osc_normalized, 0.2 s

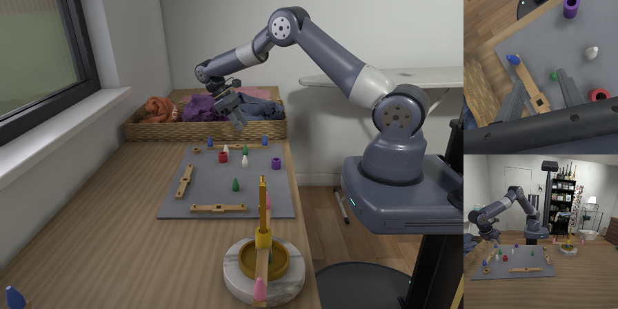R 469 -289 115, -51 16 -85, 29 96 1, 46. Camera 422 775 524, 8 -89 -44, -100 -6 -5

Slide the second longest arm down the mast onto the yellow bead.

[0.073, -0.078, -0.113, 0.006, 0.033, 0.217, 0.16]
